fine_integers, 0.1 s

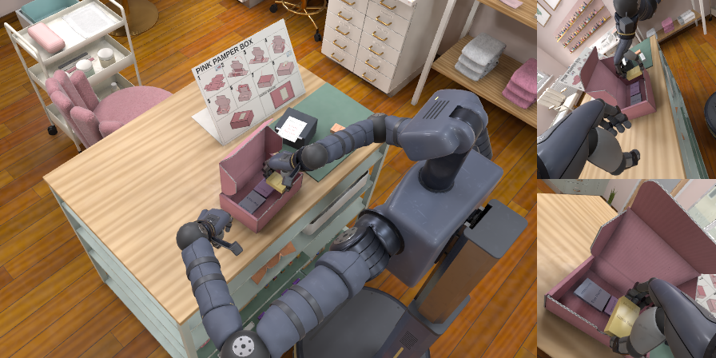R 464 57 970, 0 0 -100, 99 13 0, 60, tips 15 10 125, 21 85 125, 4 85 125, -12 85 121, -27 82 109. L 412 335 1033, 4 -8 -100, -43 90 -9, 37, tips 15 -21 124, 21 -73 125, 4 -73 125, -12 -73 121, -27 -75 109. Base. Camera -128 748 2233, 40 -43 -81, -71 -71 3
46385,5745,97019,-20771,-23556,50,6002,1546,1015,12454,2106,8521,12532,438,8514,12516,-1215,8485,12135,-2712,8188,10902,41219,33451,103321,-6924,30429,-1343,3666,1513,-2120,12435,2070,-7279,12535,420,-7294,12476,-1230,-7267,12106,-2749,-7493,10929,0,0,0

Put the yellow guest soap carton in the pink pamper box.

48715,9721,95503,-20770,-23565,-40,4545,1516,2819,12250,2078,7705,12453,376,7847,12442,-1258,8234,12143,-2716,8227,10902,41191,33424,103306,-6924,30434,-1358,3708,1494,-2078,12430,2067,-7282,12533,419,-7287,12478,-1229,-7261,12109,-2756,-7506,10929,-1,-1,0
